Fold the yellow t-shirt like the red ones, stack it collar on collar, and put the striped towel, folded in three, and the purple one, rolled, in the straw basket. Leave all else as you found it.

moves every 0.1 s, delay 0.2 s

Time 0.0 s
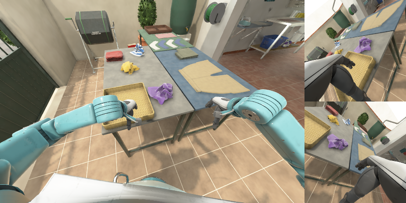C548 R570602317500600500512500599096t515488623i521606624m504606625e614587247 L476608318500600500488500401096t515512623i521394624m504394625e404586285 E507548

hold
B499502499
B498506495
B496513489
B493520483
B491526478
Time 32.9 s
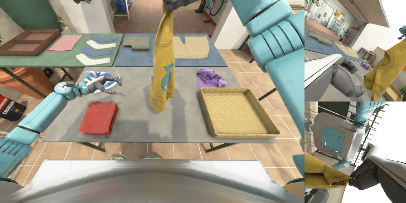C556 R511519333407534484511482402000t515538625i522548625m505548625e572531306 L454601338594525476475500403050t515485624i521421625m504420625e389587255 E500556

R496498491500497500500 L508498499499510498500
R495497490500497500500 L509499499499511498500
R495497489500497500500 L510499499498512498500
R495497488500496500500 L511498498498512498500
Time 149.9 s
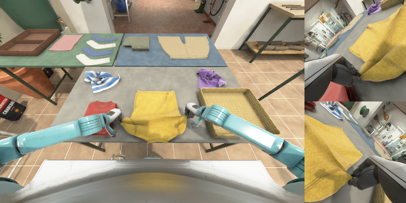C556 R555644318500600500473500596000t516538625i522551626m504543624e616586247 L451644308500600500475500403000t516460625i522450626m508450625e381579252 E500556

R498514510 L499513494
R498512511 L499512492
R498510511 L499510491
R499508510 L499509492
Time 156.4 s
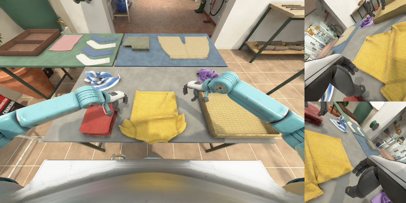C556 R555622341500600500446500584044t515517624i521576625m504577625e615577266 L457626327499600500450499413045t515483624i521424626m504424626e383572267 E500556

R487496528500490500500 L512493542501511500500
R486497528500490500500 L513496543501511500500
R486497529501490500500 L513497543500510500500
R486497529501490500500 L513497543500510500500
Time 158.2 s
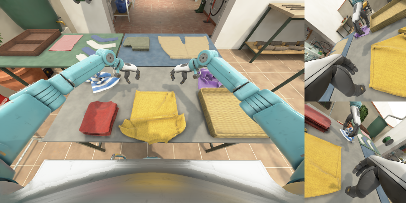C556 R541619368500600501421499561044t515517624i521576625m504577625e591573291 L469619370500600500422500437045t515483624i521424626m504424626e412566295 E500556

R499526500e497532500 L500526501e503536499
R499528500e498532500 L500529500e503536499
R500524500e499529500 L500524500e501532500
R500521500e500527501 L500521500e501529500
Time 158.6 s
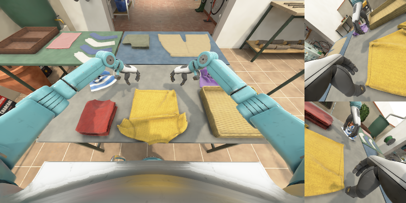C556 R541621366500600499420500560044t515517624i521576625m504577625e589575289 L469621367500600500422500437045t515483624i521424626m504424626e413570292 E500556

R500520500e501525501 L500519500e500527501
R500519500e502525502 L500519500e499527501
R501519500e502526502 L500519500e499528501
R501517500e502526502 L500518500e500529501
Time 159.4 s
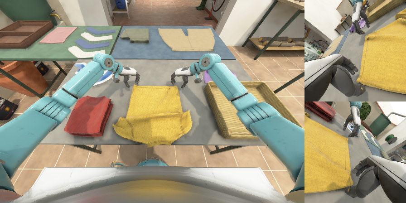C556 R541619360500600500420500560044t515517624i521576625m504577625e590580283 L469618361500600500422500437045t515483624i521424626m504424626e413577287 E500556

hold
hold
R500502500t500501500 Li500502500m500501500
R500503500t500504500i500496500m500496500 L500502500t500496501i500505500m500505500
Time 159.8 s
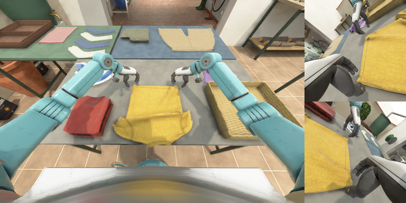C556 R541618360500600500420500560044t515517624i521576625m504577625e590581284 L469618361500600500422500437045t515483624i521424626m504424626e413578287 E500556

R500505500 L500505500
R500509500m500496500 L500509500t500499500i500502500m500501500
R500513500501501499500t501508499i500496500 L500513500t500492499i500505499m500503499
R499516500t500501500i500499500 L500516500t500498500i501500500m500500499
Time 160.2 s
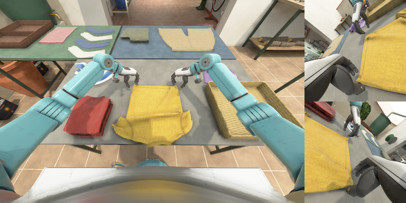C556 R541619360500600500420500560037t515520624i521573625m504573625e590581284 L469619361500600500422500437037t516480625i521428626m504428626e414579287 E500556

R499518500t501506499i500496500m500498500 L500518500m500501500
R500517500t500497500i500501500m500499500 L500517500
R500515500 L501515500i500499500
R500510500 L501510500500501499500
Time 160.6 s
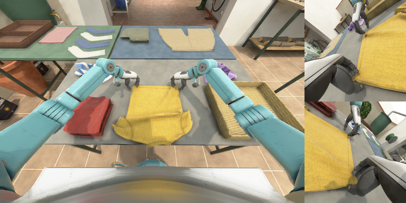C556 R541626360501600500421500561031t516525624i521570625m504572625e589583282 L469626361500600500422499437034t515478625i521429626m504428625e415581286 E500556

R500506500 L500506500
R500503500
Rt500500501m500501501 L500501500
hold
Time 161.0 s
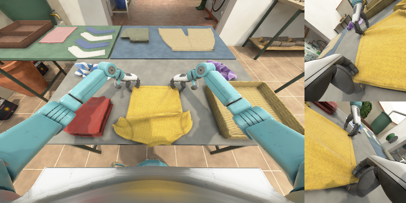C556 R541630360500600501421500561034t515522624i521571625m504571625e588584282 L469630361501600500422500438035t515478625i521428626m504428625e416582285 E500556

Ri501501501
hold
R500502500t500506499i500496500m500496500 Lt500493500i500505500m500505500
R499502501t500506500i500495500m500495500 L501501501
R498502501i500494500 L501501502i500505500m500505500
R499502501t500504500i500495500m500495500 L501501502t500494500i500506500m500505500
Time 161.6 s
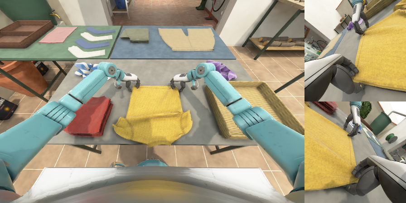C556 R540630361500600501421499561030t515524624i521570625m504569625e588585282 L470630361501600500422500438030t515475625i521430626m504431625e416582285 E500556

Rt500504500i500495500m500495500 L501501501t500495500i500506500m500505500
R499502500t500505500i500494500m500495500 L502501501t500495500i500506500m500505500
R499502501i500494500m500495500 L502501501t500494500i500506500m500505500
R499502501t500504500i500494500m500495500 L502501501t499494500i500506500m500505500
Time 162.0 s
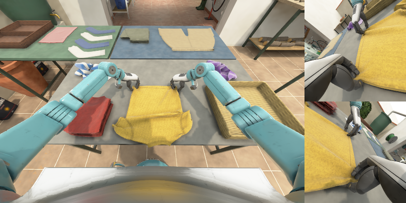C556 R540630361500600501421500561019t515529624i521564626m504563625e587584282 L470630362501600500422500438017t516468625i521437626m504437625e417582286 E500556

Rt500505500i500494500m500495500 L501501501t499494500i500506500m500505500
R499502501i500494500m500495500 L501501501t500494499i500507499m500505500
Rt499505500i500493500m500495500 L502501501t500494499i500507499m500505500
R499502501t500505500i500493499m500495500 L502501502t500493499i500507499m500505500
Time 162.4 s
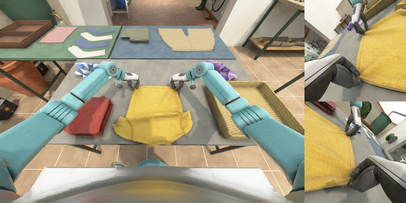C556 R539630362500600501421500561008t516534625i521557626m504558625e587584283 L471630363501600500422500438005t515462625i521443626m504443625e417582286 E500556

Rt500505500i500492498m500495500 Lm500505500
Rt500506500m500495500 Lt500498499i499507499m500506500
R500502500t500507499m500495500 Li499504499m500506499
Rt500506499i499497499m500499500 Lt501489497i499507498m500504498
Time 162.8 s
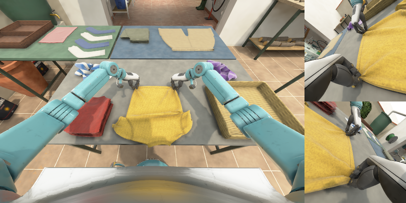C556 R539630362500600501421500561000t515538625i522552626m504552625e586584283 L471630363501600500422500438000t515462626i522447626m504447626e418582287 E500556

Rt502519493i498488495m500495497 Lt503473489i498515493m500507495
Rt504533485i497479490m501490494 Lt505460481i497523488m501511493
Rt506541477i497472485m501487492 Lt506457477i498526485m501513492
hold
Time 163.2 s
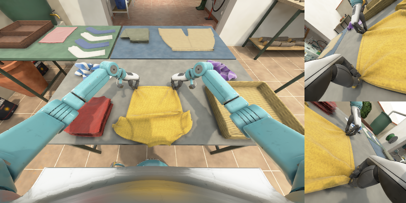C556 R538630362500600501421500561000t515539625i521552626m504550626e586584283 L471630363500600500422500438000t514462625i519448626m504449625e418582287 E500556

hold
hold
R501502501 L500501502
R501501503500501501500 L499500504501499500500
R501501507501501502500 L498500507502498499500
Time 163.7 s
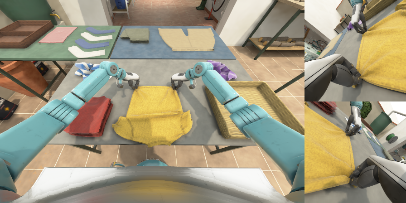C556 R538630362500600501421500561000t514541625i521551626m504550625e586584283 L471630363500600500422500438000t515461625i521447626m505448626e418582287 E500556

R502500511502502503500 L497499511502498497500
R502499515503502503500 L497498514503498496500
R502498516503502503500 L497497515503498497500
R501497516503502503500 L497497515503498497500
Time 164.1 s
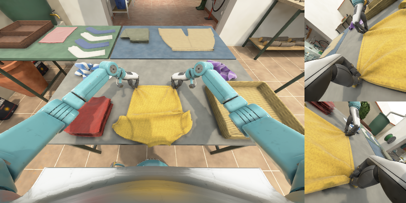C556 R539630365498600502422497562000t514541625i521551626m504550625e585584284 L471630366502600502423503436000t515461625i521447626m505448626e419581287 E500556

R501497516503503504500 L497497515503498496500
R501497515503503504500 L497498514503498496500
R501498512502502503500 L497498512503498497500
R501499509502501501500 L498498509
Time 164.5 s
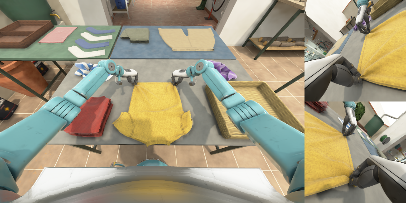C556 R539628372493600507424490564000t514541625i521551626m504550625e582582287 L469628372507600506425510434000t515461625i521447626m505448626e421580289 E500556

R500499506502501501500 L499499505501499499500
hold
L499500501
R500500500
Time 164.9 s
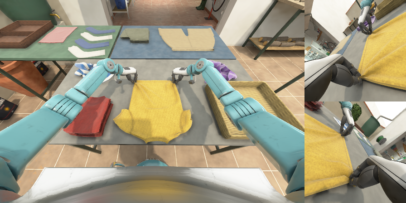C556 R539628376490599509426486566000t514541625i521551626m504550625e580580288 L469628376510599509427514433000t515461625i521447626m505448626e423579290 E500556

L500500500
hold
hold
hold
hold
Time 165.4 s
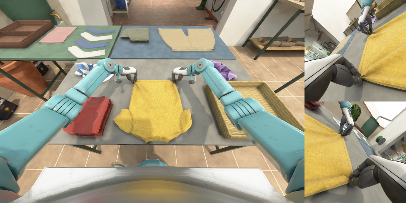C556 R539628376490599510426486566000t514541625i521551626m504550625e580581288 L469628376510599509427514433000t515461625i521447626m505448626e423579290 E500556

Rt506534481i497477488m501491494
Rt503514492i499494496m500503498
Rt501489499i500515501m500513500
Rt501480500i499520500m500518500
Rt502477501i500522499m501519501
Rt501485501i500513499m500513501
Rt500495500i500505500m500506501
